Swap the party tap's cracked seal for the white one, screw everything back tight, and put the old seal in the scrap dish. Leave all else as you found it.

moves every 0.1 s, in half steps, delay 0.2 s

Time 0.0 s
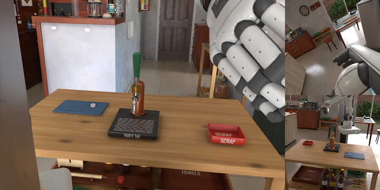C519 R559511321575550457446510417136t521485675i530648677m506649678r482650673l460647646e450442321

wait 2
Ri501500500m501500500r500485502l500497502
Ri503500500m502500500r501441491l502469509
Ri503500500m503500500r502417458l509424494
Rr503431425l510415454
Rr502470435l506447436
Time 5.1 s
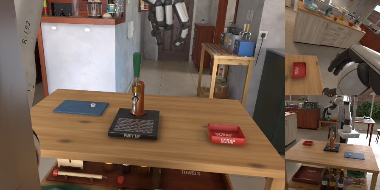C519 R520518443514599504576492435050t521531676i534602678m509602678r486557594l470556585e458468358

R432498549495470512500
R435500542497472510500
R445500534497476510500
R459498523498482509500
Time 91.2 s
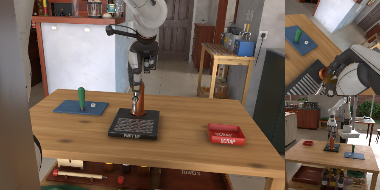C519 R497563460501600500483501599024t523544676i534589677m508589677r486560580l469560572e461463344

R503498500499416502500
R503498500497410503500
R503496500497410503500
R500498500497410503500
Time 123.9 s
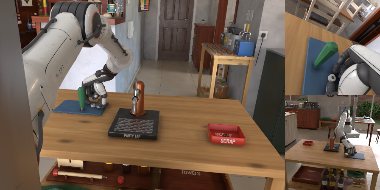C519 R447605508496600502417496556015t525541655i524593657m509562606r486557594l469555585e462507397

Ri500495500
Ri500495500
Rt500502500i501495500
Rt500499499i500499499l501500499
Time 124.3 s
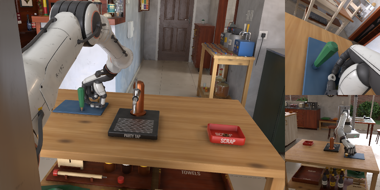C519 R447605508496600503418495557007t524546655i525587657m509562605r486557594l469555585e462507397

Rt500502498i500497498m500500496r500500496l501501497
R500498497m500499495l501501496
R501490498t500504499i500496499r500500496
R501484498m500500495r500500496l501501496
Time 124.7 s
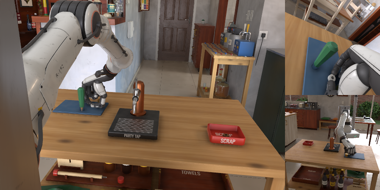C519 R447605508496600503418495557006t524546654i525585657m509562605r486557593l470556584e462507397

R500480497m500500495r500500496
R500478497501500498500i501496498m500500496r500501496l500501497
R498464496508500497500t501504499m500500496r500501496l500500497
R501448493517500496500
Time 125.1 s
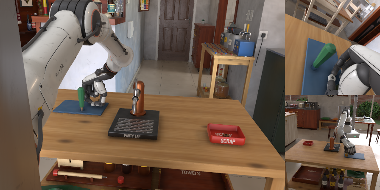C519 R447603508496600503418495557005t524546654i525584657m509561598r486557587l470557579e462505396

R503432487525500495500m500501497r499501497l500501497
R507428482529500493500
R511424478535500493500m500502498r499502498
R514428475536500491500
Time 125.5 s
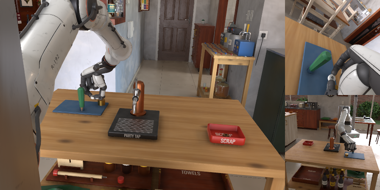C519 R448593508499599515418491556005t525547654i526584656m509562593r486558583l470558575e461495390

R518430470536500491500
R524426465536500491500
R535422459533500492500
R540418453531500492500
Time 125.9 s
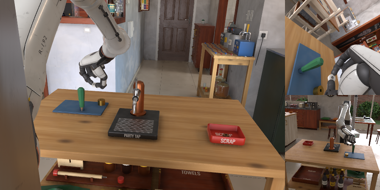C519 R451576504504591541417480552006t525547654i526584656m509563592r486560582l469559574e459478373

R547418448521500494500
R554420446510498498500
R564426444497498500500
R568434442485500503500
